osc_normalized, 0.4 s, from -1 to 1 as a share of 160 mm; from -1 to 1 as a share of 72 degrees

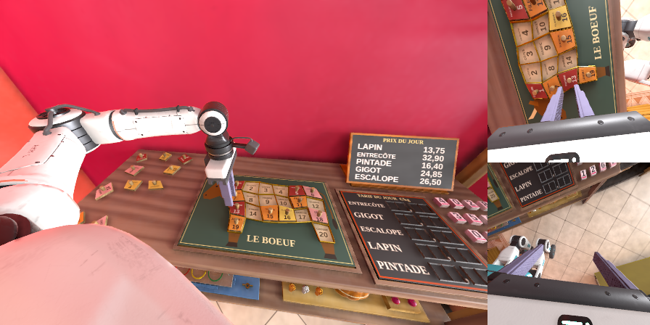R 335 -382 269, 0 0 -100, 0 -100 0, 128. L 389 284 64, 4 -8 -100, -89 -45 0, 28. Base. Head 36 38. Camera 140 51 467, 64 46 -62, 59 -81 0

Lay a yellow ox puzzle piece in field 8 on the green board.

[0.000, 0.000, 0.000, 0.000, 0.000, 0.000, -1.00, -0.153, 0.530, 0.048, 0.019, 0.005, 0.000, 0.56, 0.000, 0.000, 0.000, 0.000, 0.000]
